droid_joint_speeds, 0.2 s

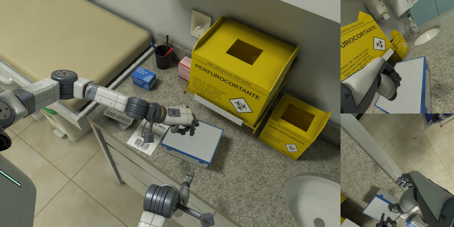R joints 80 27 -80 92 -104 74 8, 519 13 156, 50 69 -52, -27 -44 -86, 62, tips 15 8 124, 21 85 125, 4 86 125, -12 87 122, -27 88 109. L joints 37 51 -46 98 23 -44 50, 572 218 90, 37 -9 -93, -93 1 -37, 0, tips 21 -44 80, 17 -48 124, 6 -43 74, -10 -40 66, -23 -38 60. Torso joints 640. Camera 433 -231 926, 8 54 -84, 99 -15 0

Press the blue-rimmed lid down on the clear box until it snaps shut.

[0.00, 0.00, 0.00, -0.01, 0.00, 0.00, -0.01, 0.35, 0.000, 0.000, 0.000, 0.000, 0.000, 0.000, 0.000, 0.000, 0.000, 0.000, 0.000, 0.000, 0.000, 0.000, 0.000, -0.02, -0.02, 0.00, -0.05, -0.03, 0.04, 0.00, 1.00, 0.000, 0.000, 0.000, -0.004, -0.020, 0.003, 0.000, 0.000, 0.000, 0.000, 0.000, 0.000, 0.000, 0.000, 0.000, -0.001]
